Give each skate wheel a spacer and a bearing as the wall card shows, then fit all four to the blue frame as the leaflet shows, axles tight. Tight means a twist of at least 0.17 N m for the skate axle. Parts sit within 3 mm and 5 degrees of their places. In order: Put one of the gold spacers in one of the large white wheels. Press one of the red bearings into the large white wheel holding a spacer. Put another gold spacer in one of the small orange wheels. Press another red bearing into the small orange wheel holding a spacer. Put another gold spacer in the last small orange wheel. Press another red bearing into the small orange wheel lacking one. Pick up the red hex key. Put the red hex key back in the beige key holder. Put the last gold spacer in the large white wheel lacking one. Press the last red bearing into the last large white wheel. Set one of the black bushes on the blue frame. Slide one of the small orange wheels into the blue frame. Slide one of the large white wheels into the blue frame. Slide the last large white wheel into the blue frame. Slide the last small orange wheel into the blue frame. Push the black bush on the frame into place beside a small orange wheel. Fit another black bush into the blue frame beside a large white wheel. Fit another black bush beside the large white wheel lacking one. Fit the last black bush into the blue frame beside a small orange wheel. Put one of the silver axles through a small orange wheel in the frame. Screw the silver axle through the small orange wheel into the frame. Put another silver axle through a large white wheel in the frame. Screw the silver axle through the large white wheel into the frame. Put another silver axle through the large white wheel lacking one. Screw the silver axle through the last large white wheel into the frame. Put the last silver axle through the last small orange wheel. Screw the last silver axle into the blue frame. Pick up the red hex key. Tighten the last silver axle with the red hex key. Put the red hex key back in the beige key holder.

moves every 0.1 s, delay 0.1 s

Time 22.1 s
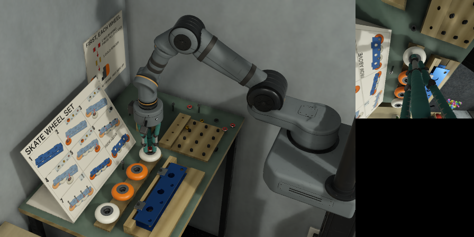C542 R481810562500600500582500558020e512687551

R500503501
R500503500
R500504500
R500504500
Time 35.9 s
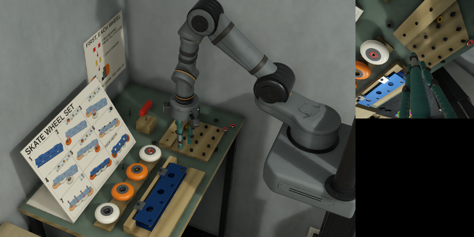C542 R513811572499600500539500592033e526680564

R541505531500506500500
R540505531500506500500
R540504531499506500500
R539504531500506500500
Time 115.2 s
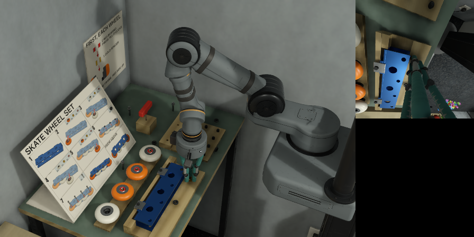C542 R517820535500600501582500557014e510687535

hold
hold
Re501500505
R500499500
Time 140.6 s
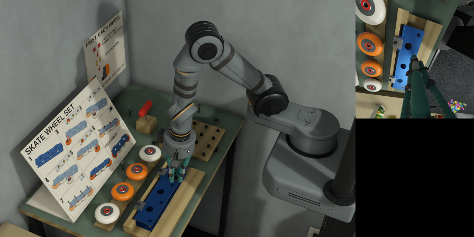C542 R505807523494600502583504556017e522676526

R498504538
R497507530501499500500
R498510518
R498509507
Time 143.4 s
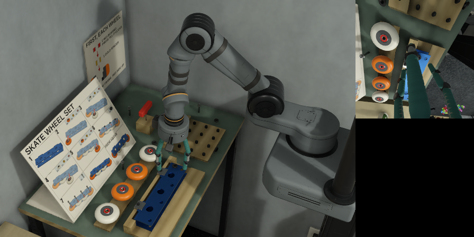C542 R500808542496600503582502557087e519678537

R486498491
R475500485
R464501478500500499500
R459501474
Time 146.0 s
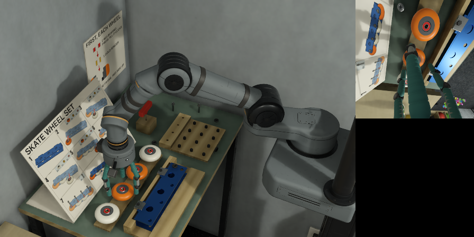C542 R461812516500600500582500557087e503697518

R500508500
R500506500
R500504500
R499503500
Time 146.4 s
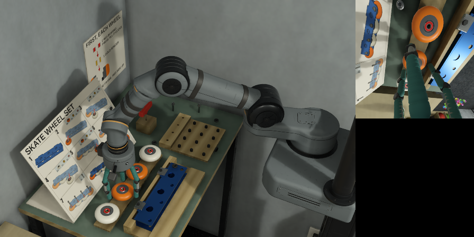C542 R460816516500600500582499557087e501700518

hold
hold
R500499500500500500472
hold
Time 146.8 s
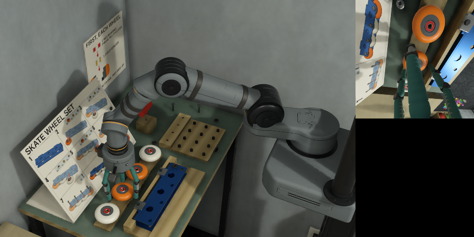C542 R460817516500600500582500557087e501701518

R500500500
hold
hold
hold
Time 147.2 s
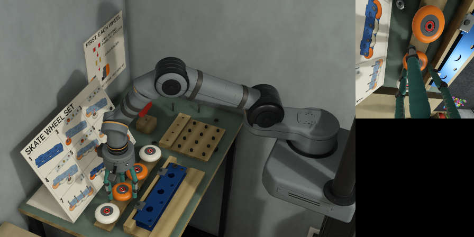C542 R460817516500600500582500557075e501701518

hold
hold
R500499500
R500490500
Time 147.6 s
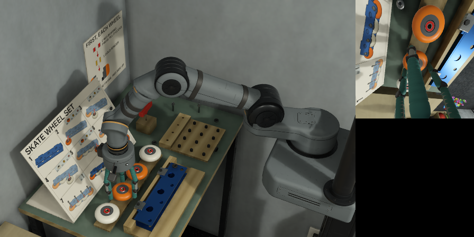C542 R460817516500600500582500557074e501701518

R501478499
R505467496
R511461491
R521467481
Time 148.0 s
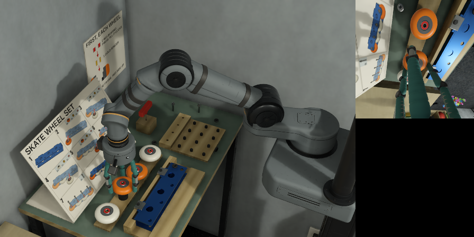C542 R462806515500600500582500557074e504694517

R531478471
R536487465
R536491464
R537494464500500499500
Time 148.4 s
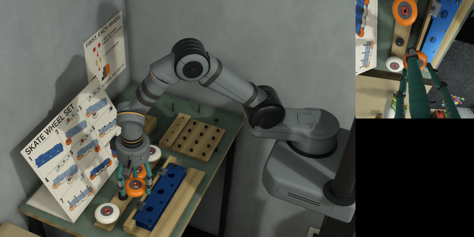C542 R475797503499600500582500557074e513681510

R537497464
R537502464
R535509466
R527523472
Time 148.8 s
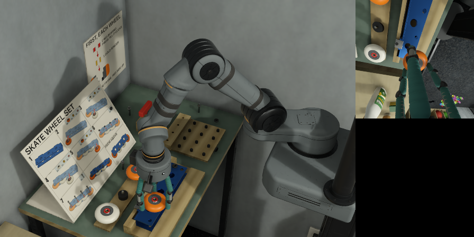C542 R491797487499600501582500557074e521675499

R520536479
R510540489
R503536496
R500527500
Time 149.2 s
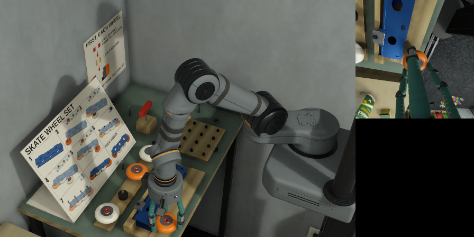C542 R498812479501600501582499557074e517681489

R500518501
R500509500
hold
hold
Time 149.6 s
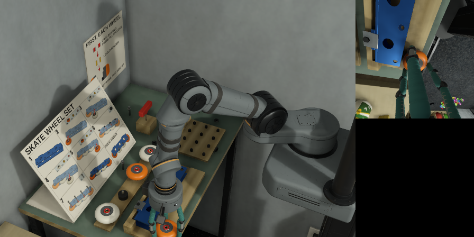C542 R498819479500600500582500557074e513689486

hold
R500500500
R500501500500500500510
R500501499500500500509
hold
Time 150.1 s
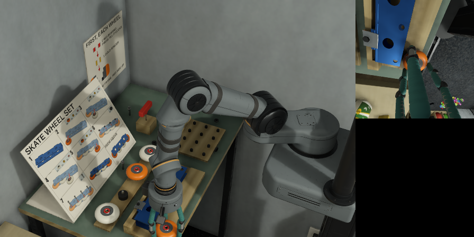C542 R498819479500600500582500557077e513689486

hold
R500499500
R500495501
R501490501
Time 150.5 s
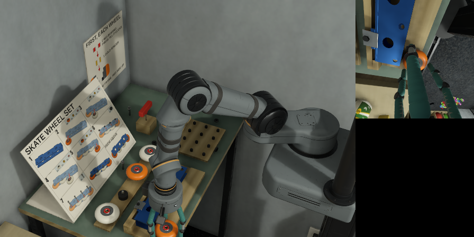C542 R498819479500600500582500557083e513689486

R503487500
R506488498500500500473
R514491493
R523496488
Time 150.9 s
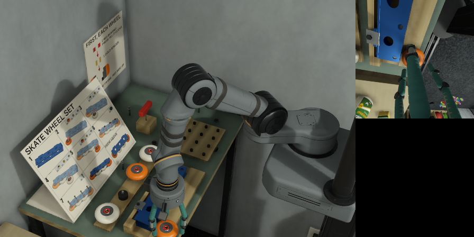C542 R499814479500600500582500557079e516684487

R528502487
R527506488
R516510493
R503512498
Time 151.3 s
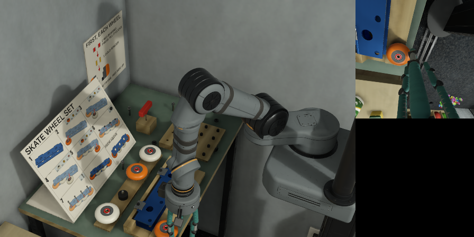C542 R511815473500600500582500557056e520683480

R494510503
R488507506
R484503508
R480500509
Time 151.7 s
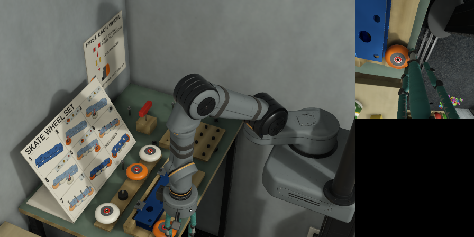C542 R508819475500600500582500557056e517687480

R480500509
R482500508
R486500506
R490500505
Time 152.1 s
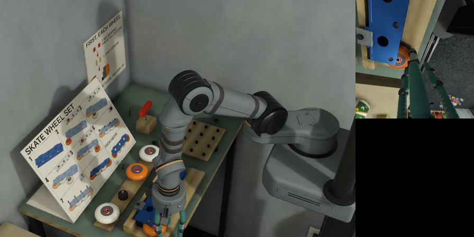C542 R499819478500600500582500557056e514688485

R495500503
hold
hold
hold
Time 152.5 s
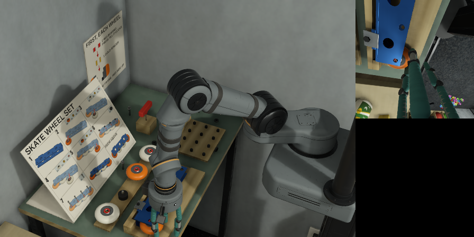C542 R498819479500600500582500557056e513688487

hold
hold
R500500499
hold
hold
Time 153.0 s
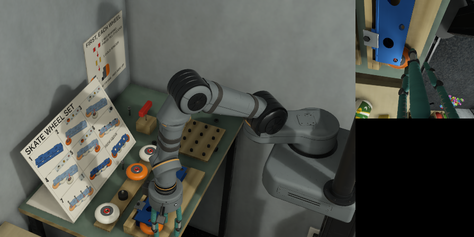C542 R498819479500600500582500557056e513688486

hold
R499501500
R498501500
R497501500
R497500501
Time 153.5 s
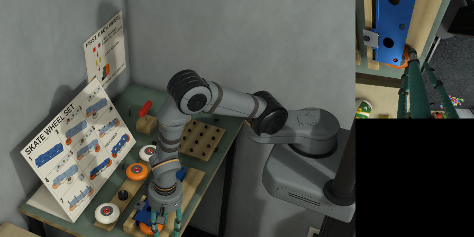C542 R497819479500600500582500557056e513689486

R498500501
hold
hold
R499500501
R499500502
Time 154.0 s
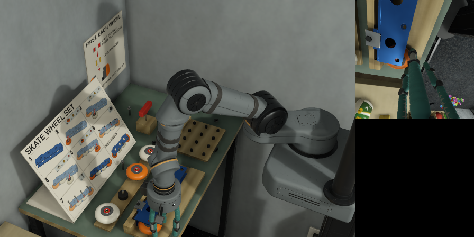C542 R496819479500600500582500557056e512689487

hold
hold
hold
R502499498
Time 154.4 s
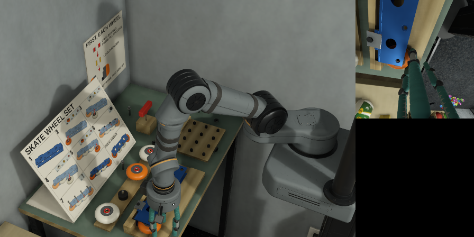C542 R496819480500600500582500557056e512689487

R504497497500500500535
R503488498
R500479500
R492471503500499500500
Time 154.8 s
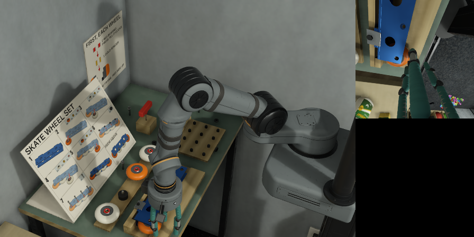C542 R497815479500600500582500557056e514687487

R482470507500498500500
R467481511500497499500
R455494514501497499500
R450502515501497500500
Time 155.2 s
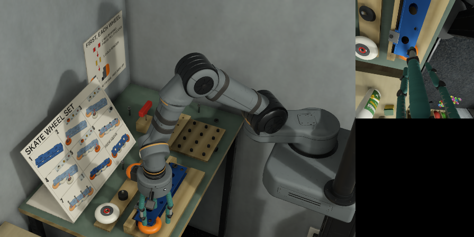C542 R487805482500600500580500560071e517681493

R450504515500496500500
R451504515500496501500
R451504515500497501500
R455504513500497501500
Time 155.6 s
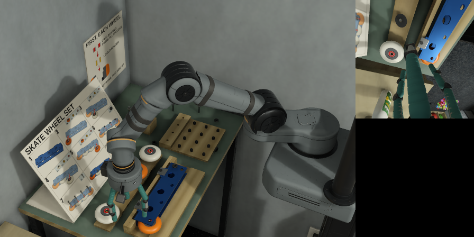C542 R466807489501600501577499564091e508691498

R461505511500496501500
R472507507500496502500
R482508504500497502500
R491505501
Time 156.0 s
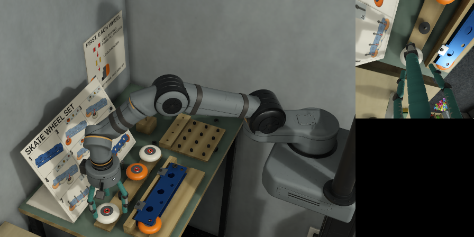C542 R451809493501600501573499568091e501703502

R497502500500499501500
hold
hold
R499505500
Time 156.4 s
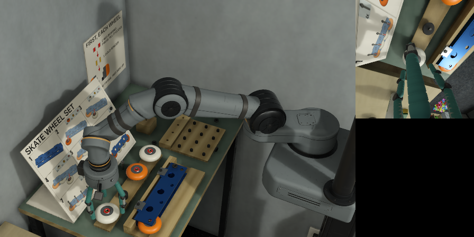C542 R450810494500600501572499569091e500706502

R500510499
R500512499
R499511499
R500509500
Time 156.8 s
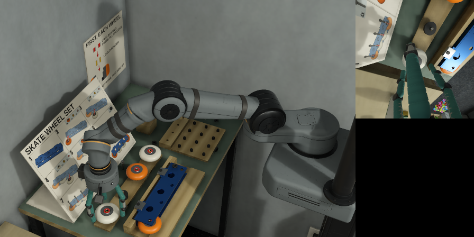C542 R450814493500600501572499569091e499708501

R500506500
R500504500
hold
R500501500
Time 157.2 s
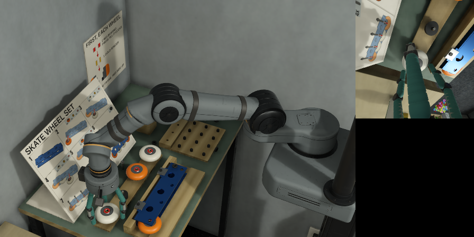C542 R450817493500600501572499569091e498711501

hold
R500500500500500500471
hold
hold
hold
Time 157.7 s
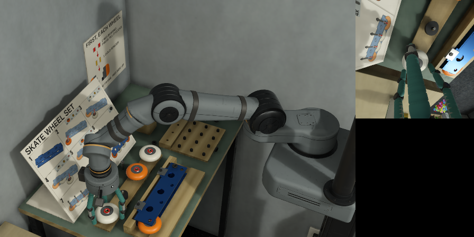C542 R450817493500600501572500569083e498711501

hold
hold
hold
hold
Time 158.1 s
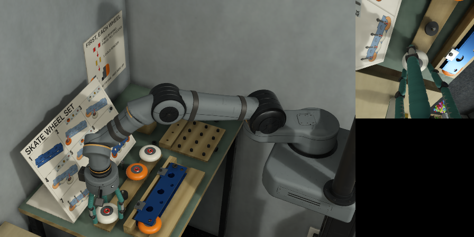C542 R450817493500600501572499569078e498711501

R500495500
R500484500
R506473501
R516466502
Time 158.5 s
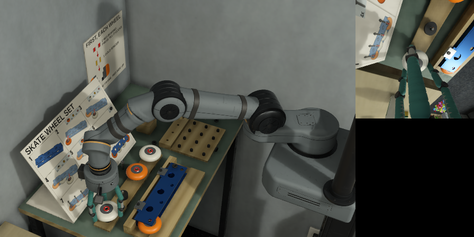C542 R450812493500600501572500569078e499708501

R530468503
R543477504
R550485505
R553489505
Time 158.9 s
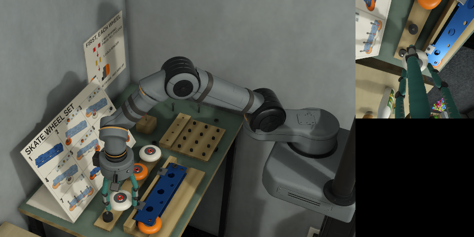C542 R464801495499600501572501569078e507690503

R553491505
R553493505
R553496505
R553501504
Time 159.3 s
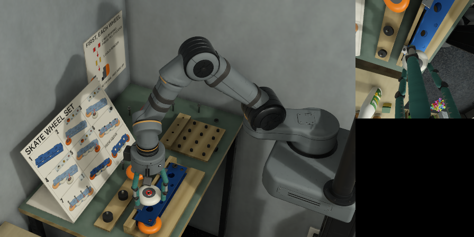C542 R487797497499600501572501569078e519676505

R547512503
R538527502
R524537501
R510539501e478530494
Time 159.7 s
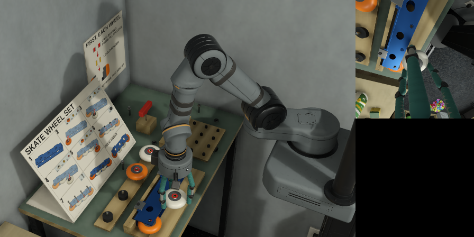C542 R505805498499600501572500569078e522674503

R502533500e485530498
R501524501e494522501
R502514500
R501505499
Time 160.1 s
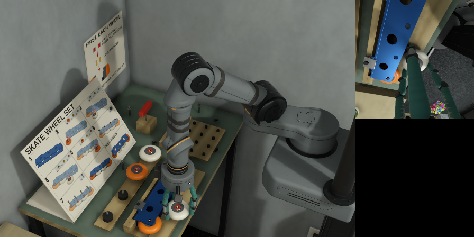C542 R507818498500600501572499569078e515686501

hold
hold
hold
hold
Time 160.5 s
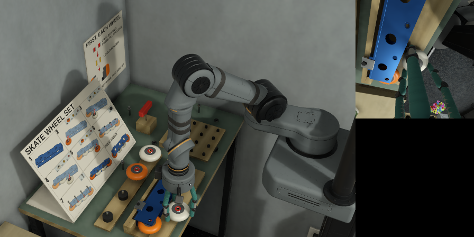C542 R507819498500600501572500569078e516687501

R500501500
R499502501500500500510
R499501501500500500509
hold
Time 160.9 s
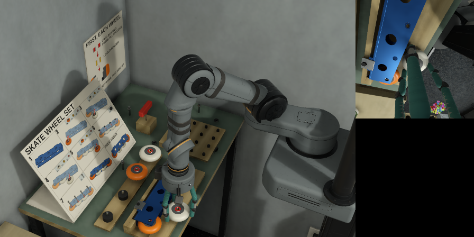C542 R507820498500600501572500569082e515687502

hold
R501499500
R500495500
R500491500
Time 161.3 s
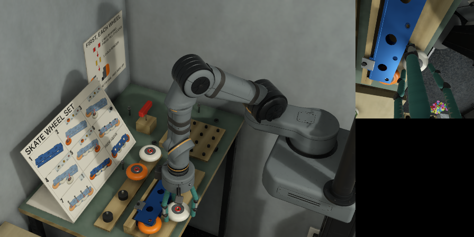C542 R507819498500600501572499569087e515687502

R502488499
R507487497500501500469
R516490493500505500500
R524495489500509500500
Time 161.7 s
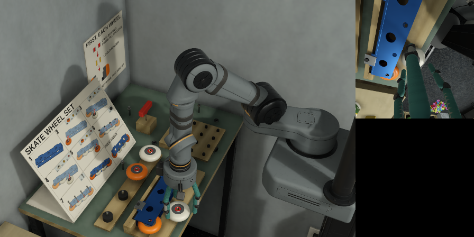C542 R509814497500600500573500568085e517683501

R529502487500510500500e525502494
R528507488500509500500
R518512494
R504514499501502500500
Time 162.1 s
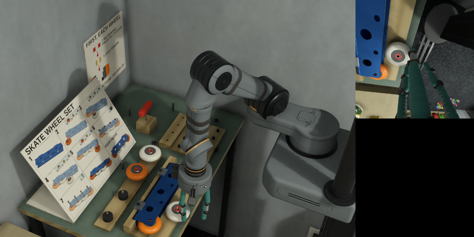C542 R520815492500600500582500558056e527682498

R493511502
R488506505
R483502508
R479501509e495503521
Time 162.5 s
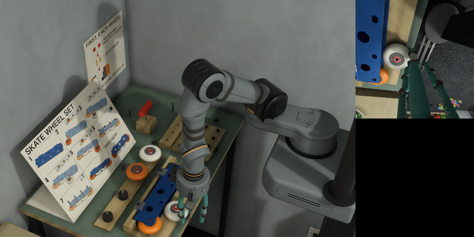C542 R517819493500600501582499557056e522686495

R479501508e495503517
R482500510e489500507
R486500506500500501500e487499503
R490500502e492500502
